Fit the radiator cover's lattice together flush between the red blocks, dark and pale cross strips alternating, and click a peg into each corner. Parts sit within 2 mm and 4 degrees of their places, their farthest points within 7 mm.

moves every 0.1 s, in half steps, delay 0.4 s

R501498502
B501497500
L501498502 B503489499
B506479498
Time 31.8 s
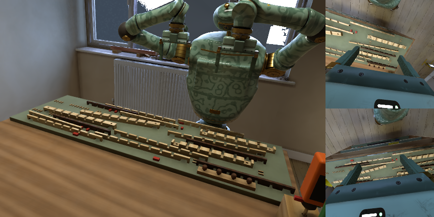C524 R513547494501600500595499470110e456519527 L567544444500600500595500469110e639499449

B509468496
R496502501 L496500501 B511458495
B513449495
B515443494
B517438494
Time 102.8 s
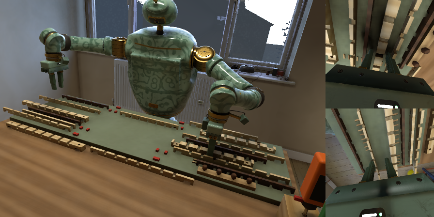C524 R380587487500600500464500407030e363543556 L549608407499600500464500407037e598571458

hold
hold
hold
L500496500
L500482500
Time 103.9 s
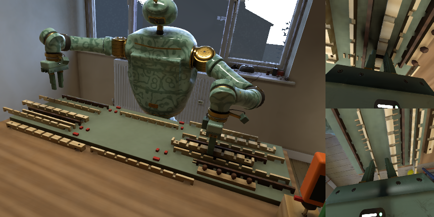C524 R380587487500600500464500407030e363543556 L549605407499600499464499407022e599569457

L404496547500540500500
L405498549500540502500
L404498547500538502500
L404498547500538502500e432496474
L404498547500538500500e430490474
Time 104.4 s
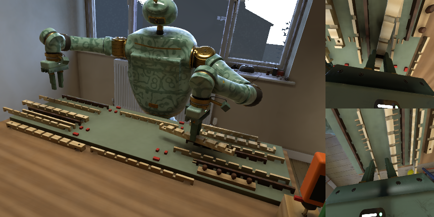C524 R380588487500600500464500407030e363543556 L532598415500600499443500418022e591566451

L406498546500538500500
L406500546500538502500
L404498547500538502500
L404498547500538500500e412494493
L404498547500538500500
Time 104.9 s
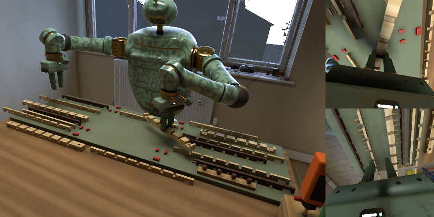C524 R380587487499600500464500407030e363543556 L507598427500600499418500443022e574566444

L406498546500540502500
L406500546500538502500
L406498546499538502500
L404498547499538502500e407496523
L404498547500538502500e406498530
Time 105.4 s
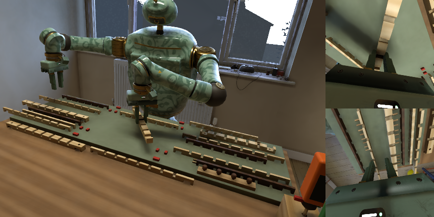C524 R380587487499600500464500407030e363543556 L482598439501600500403501475022e550565441

L404500547500538502500e405504540
L406502546500538502500e411502547
L418512541499534502500e423500546
L432522533499528502500
L460530520499518502500
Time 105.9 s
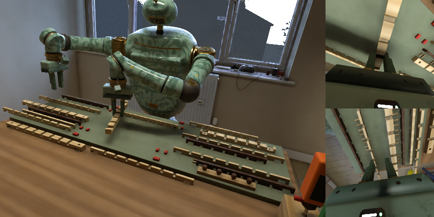C524 R380587487499600500464500407030e363543556 L457598451501600500401501510022e525564447

L484530508
L498520500
hold
L502500500
hold
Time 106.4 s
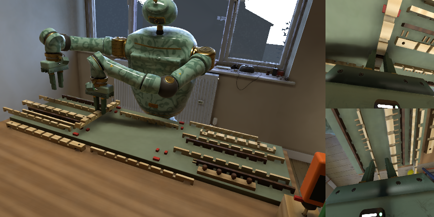C524 R380588487500600500464500407030e363543556 L437603461501600499407501537022e507566458

hold
L502500500
L501502498
L501506498
L502508500
L500510500
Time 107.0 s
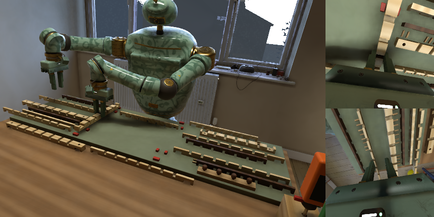C524 R380588487500600500464500407030e363543556 L437605461500600499407500537022e507568459

L500510500500500500500
L502512501
L502512501
L500512500
hold
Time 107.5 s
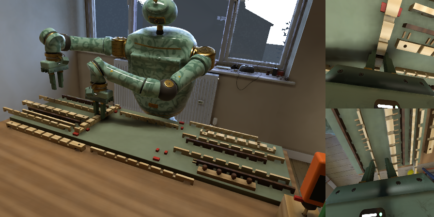C524 R380587487500600500464500407030e363543556 L437608460500600499407500537022e507570459

hold
hold
hold
L502506500500500500512
L502504500
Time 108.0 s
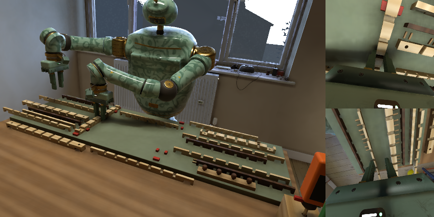C524 R380587487500600500464500407030e363543556 L437609460500600499407500537022e507571460

L500500500
L500490502
L500478502
L502464500500498500500
L515454500500488500500
L528452503500476500489
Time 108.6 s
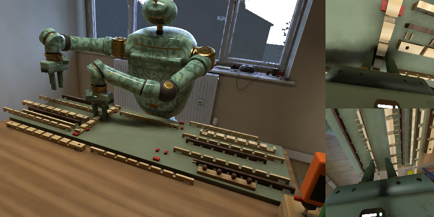C524 R380588486500600500464500407030e363543556 L437610460500600500407501537034e507571460

L540468502500468500500
L544484503500462500500
L549494504502460500500
L549496504502460500500
L549498504502460500500e541488475
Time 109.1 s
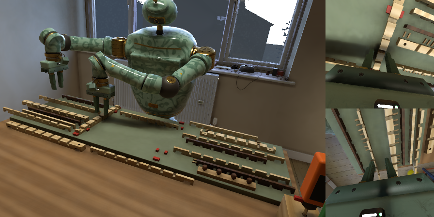C524 R380587487500600500464500407030e363543556 L440601460500600499404500529032e510564455

L547498505501460498500e540490480
L547498505500460498500
L547498505500460498500
L549498504502460500500
L549498504502460500500
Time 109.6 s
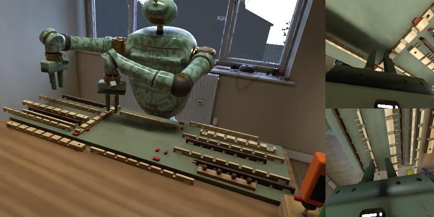C524 R380587487500600500464500407030e363543556 L452598461500600499400500494023e521560447

L546498503500462500500
L547498505500462500500
L547498505502460500500
L547498505501460498500
L547498505500462498500e541488492
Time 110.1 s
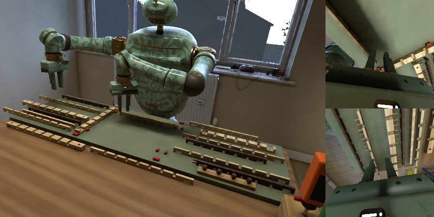C524 R380588487500600500464500407030e363543556 L464598462500600499409500458023e532556442

L547498505500462500500
L547498505502460500500
L546498503502460500500
L544504503500464498500
L540510504500468498500
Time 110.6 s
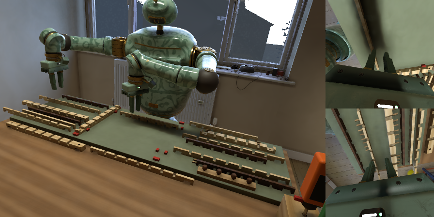C524 R380587487500600500464500407030e363543556 L476598463500600499429499429023e544551439

L530520503500476500500
L516526500500486500500
L507518502
hold
hold
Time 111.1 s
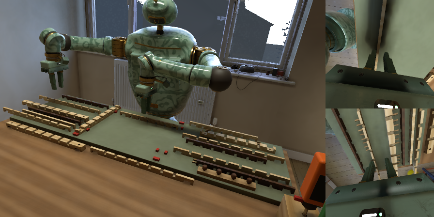C524 R380587487500600500464500407030e363543556 L488599464500600499458499409023e555548438

L500500500500500500500
L500502500
L500512500
L502524500
L502528500
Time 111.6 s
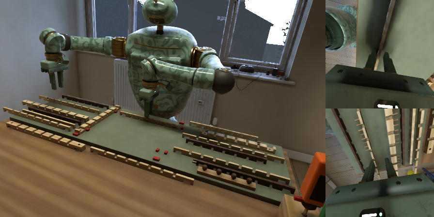C524 R380587487500600500464500407030e363543556 L490603464500600499463499407023e557550438

L500524502
L500514502
hold
L500500500
L500500502500500500478
